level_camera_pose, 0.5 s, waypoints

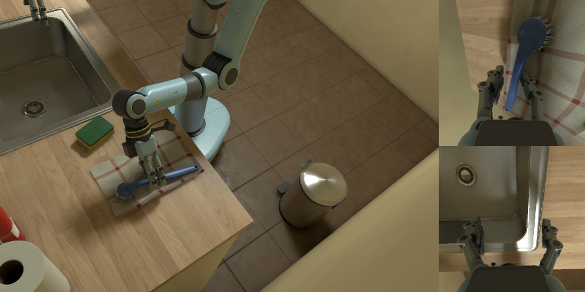R -508 847 1028, -13 99 -10, -59 0 81, 104. L -39 867 434, 30 83 -47, -55 56 63, 34. Camera 900, 14 83 55, 99 -17 0
R373712507487599490441500581104 L490717359530583453445556563034

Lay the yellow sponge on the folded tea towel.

L488712362528584453444554563046
